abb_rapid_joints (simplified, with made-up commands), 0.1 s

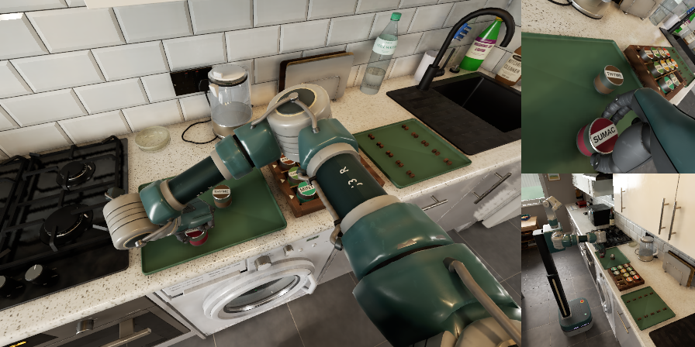R joints 88 9 -110 103 -114 103 -27, 459 23 963, -1 0 -100, 56 -83 0, 48, tips 15 13 125, 24 76 126, 6 75 126, -10 40 66, -22 39 60. Torso joints 789. Base. Head -20 49. Camera 128 -28 1508, 62 -23 -75, -34 -94 0
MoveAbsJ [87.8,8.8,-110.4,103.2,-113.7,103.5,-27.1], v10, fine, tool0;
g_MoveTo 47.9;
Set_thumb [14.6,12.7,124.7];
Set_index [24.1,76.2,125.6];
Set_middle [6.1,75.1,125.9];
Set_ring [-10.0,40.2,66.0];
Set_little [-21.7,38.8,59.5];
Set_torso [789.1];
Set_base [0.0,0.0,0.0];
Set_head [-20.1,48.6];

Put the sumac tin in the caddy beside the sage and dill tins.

g_MoveTo 31.3;
Set_thumb [15.6,26.7,122.7];
Set_index [23.1,71.2,124.6];
Set_middle [6.1,70.1,123.9];
Set_ring [-10.0,40.2,63.0];
Set_little [-20.7,39.8,56.5];
